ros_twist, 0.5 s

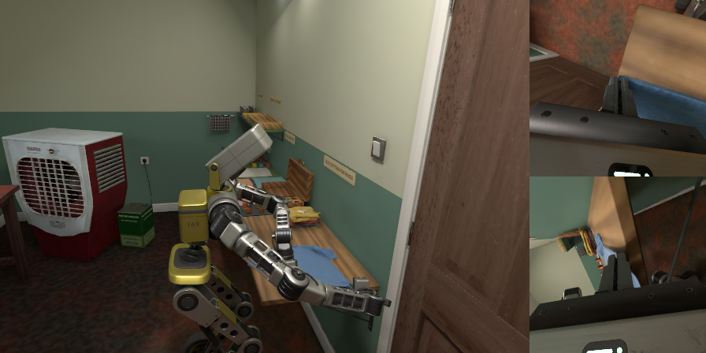R 543 -258 771, 15 92 -36, -6 -35 -93, 3. L 276 -245 777, 3 -34 -94, -6 94 -34, 3. Base. Camera -29 -1246 1570, 19 93 -31, 98 -19 3

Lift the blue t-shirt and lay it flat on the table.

right_twist: {linear: {x: 0.000, y: 0.000, z: 0.000}, angular: {x: 0.00, y: 0.00, z: 0.00}}
right_gripper: {position: 0.000}
left_twist: {linear: {x: -0.001, y: -0.007, z: -0.005}, angular: {x: -0.07, y: 0.00, z: 0.02}}
left_gripper: {position: 0.014}
cmd_vel: {linear: {x: 0.000, y: 0.000}, angular: {z: 0.000}}
